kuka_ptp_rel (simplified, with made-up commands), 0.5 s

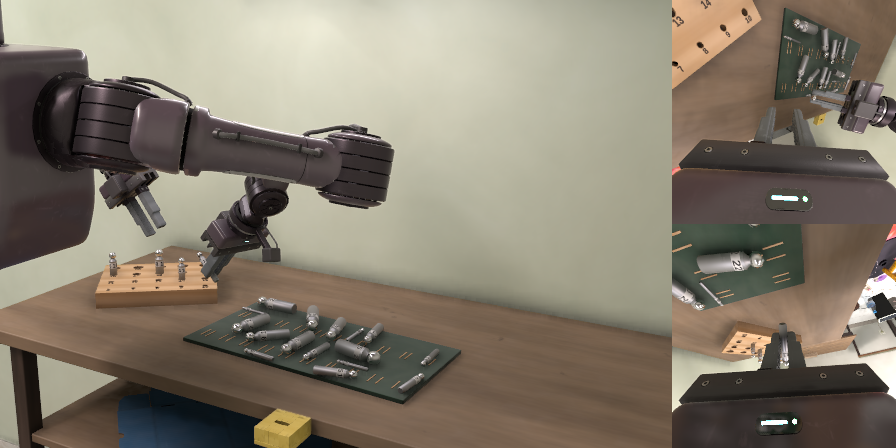R joints 73 54 -86 109 -51 7 65, 461 -76 131, 7 62 -78, -98 20 7, 9. L joints 96 53 -103 108 -49 21 -29, 472 68 191, 0 -60 -80, 1 -80 60, 24. Torso joints 809. Base. Camera -659 -928 586, 85 45 -25, 47 -88 2

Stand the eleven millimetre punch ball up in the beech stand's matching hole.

R: PTP_REL {A1 -0.08, A2 -8.45, A3 -0.42, A4 -4.07, A5 3.39, A6 3.05, A7 -7.21}
R: GRIP(0.0)
L: PTP_REL {A1 -5.00, A2 2.55, A3 0.96, A4 2.27, A5 7.62, A6 0.10, A7 -0.51}
